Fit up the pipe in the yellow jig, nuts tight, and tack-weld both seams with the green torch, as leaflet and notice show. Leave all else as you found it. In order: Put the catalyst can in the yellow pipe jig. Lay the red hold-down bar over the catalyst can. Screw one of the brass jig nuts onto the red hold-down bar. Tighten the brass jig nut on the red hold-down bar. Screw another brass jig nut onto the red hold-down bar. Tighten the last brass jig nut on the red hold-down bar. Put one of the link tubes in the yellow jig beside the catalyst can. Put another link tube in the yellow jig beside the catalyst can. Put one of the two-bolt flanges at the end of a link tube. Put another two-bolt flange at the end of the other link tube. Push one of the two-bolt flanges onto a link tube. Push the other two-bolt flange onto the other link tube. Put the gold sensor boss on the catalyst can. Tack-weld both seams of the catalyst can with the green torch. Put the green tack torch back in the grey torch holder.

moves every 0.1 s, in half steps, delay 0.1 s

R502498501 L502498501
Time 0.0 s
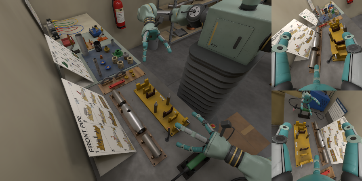C550 R516594387504544410400501496142t500418647i571541647m429541647e513594506 L541625301429522567568500573142t500582647i571459647m429459647e647585277

R502492501 L502492501
R502480501e497486495 L502480501e494484501
R502460501e497470495 L502460501e496466501
R502442501e497450495 L502440501e496446501
R502426501e494442491 L502424501e496434501
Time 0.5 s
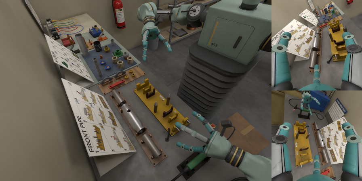C550 R516592387504544410400501496142t500418647i571541647m429541647e512592505 L541623302429522567568499573142t500582647i571459647m429459647e647583277

R502430501e496442493 L502430501e496436501
R502432501e496442493 L502432501e494438501
R502436501e497442495 L502436501e494440501
R502442501e497446497 L502440500e494444501
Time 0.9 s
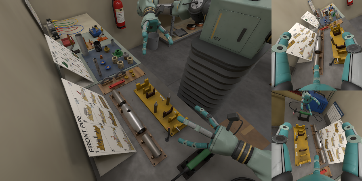C550 R516581387504544410400501496142t500418647i571541647m429541647e512582505 L541613302429522567568500573142t500582647i571459647m429459647e647573277

R502452501e499454496 L502450501e494452501
R502468501e502464500 L502468501e492466502
hold
hold
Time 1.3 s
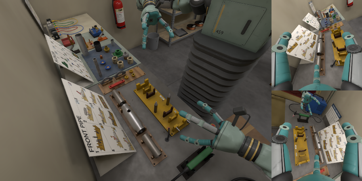C550 R516573387504544410400501496142t500418647i571541647m429541647e512574505 L541605302429522567568500573142t500582647i571459647m429459647e647565277

hold
hold
hold
hold
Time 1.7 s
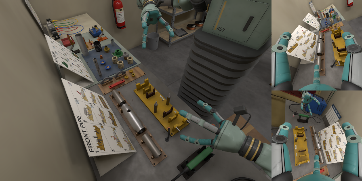C550 R516573387504544410400501496142t500418647i571541647m429541647e513573506 L541604301429522567568500573142t500582647i571459647m429459647e647564277

hold
B503505491
B509514475
B516523459
B518526455
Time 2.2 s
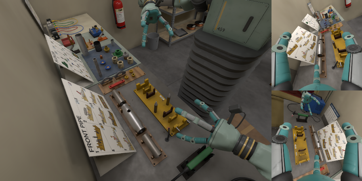C550 R515573390500544410400501500142t500418647i571541647m429541647e516573506 L537603303432522570572500570142t500582647i571459647m429459647e643564274

B515523461
B508513478
hold
hold
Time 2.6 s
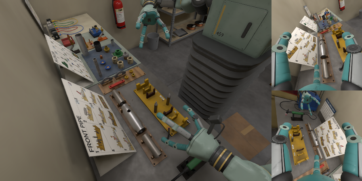C550 R512573387493545411400502509142t500418647i571541647m429541647e526572507 L526606299439522576578499563142t500582647i571459647m429459647e631564262

hold
hold
hold
hold
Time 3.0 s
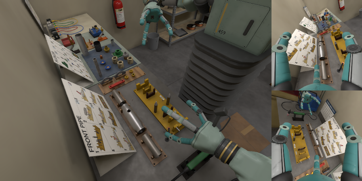C550 R515573392492544410400501509142t500418647i571541647m429541647e527571508 L528603303438522575577500563142t500582647i571459647m429459647e632563263

hold
hold
hold
R509496504
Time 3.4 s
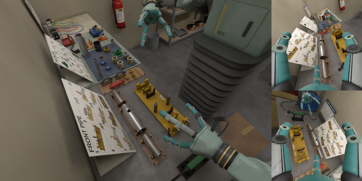C550 R514573389493544411400501509142t500418647i571541647m429541647e526572507 L528604301438522576577500563142t500582647i571459647m429459647e632563263

hold
hold
hold
R503512489501500498500t500503500i497498500m503498500 L499504513499502511500t500497500i497502500m503502500
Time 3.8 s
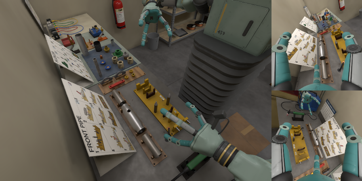C550 R514573390493544410400501509142t500418647i571541647m429541647e526572507 L528604302438522576577500563142t500582647i571459647m429459647e632563263

R504526484505498497500t500512500i490494500m510494500 L493508531496502524500t500488500i490506500m510506500
R503550472509496494500i490494500m510494500 L477516557488496542500t500488500i490506500m510506500
R500570459512496491500t500510499i491495499m509495499 L458522572481486556500t500490500i490505500m510505500
R499594440518494491500t500507499i491495499m509495499 L432526575472468561500t500493500i491505500m510505500
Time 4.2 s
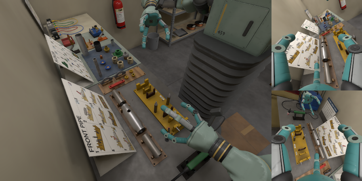C550 R514577388495546412400503508125t500429647i561535647m439535647e525574505 L525605306436516575577512563125t500571647i561465647m439465647e632567263

R499610424523492492500t500506500i490495500m510495500 L415528563465448556500t500495500i490506500m510506500
R500618411529490499500t500505500i489494500m511494500 L412526535462432538500t500495500i491506500m509506500
R500618403531488507500t500506500i495497500m505497500 L421526506464424520500t500494500i490506500m509506500
R497614398536486520500t500507500i496497500m504497500 L442530475465420499500t500493500i490506500m510506500
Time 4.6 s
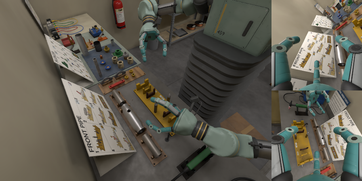C550 R512594377500556417400506504103t500437646i550529647m450529647e518585492 L511609315416507554552543574104t500564647i550471647m450471647e631585267

R488608396538486529500t500508500e460558351 L462534456466422482500t500492500i490505500m510505500
R473600393542484543500t500503501i489494500m511494500 L488542443465426468500t500492500i490505500m510505500
R458594393545484555500t500499500i499499500m501499500 L509548438464434455500t500491500i496502500m504502500
R443588399547484564500t500499500i498499500m502499500 L536556439461444442500t500491500i496502500m504502500e443458496
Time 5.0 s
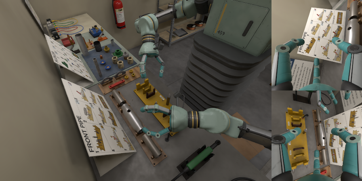C550 R509612362497571430401491496089t500444647i544525647m456525647e511595470 L504615308404522515525554580080t500554647i539477647m461477647e630599272

R433586406549486572500t500503500i504502500m496502500 L560558442456456433500t500491500
R431590414552484576500 L587554443451474422500t500498499i495503499m505503499
R439596421554484575500 L606548446447490414500t500490498i484509496m516509496
R458598432552482567500i501501500m499501500 L612534453449506414500t500497499i497502499m503502499
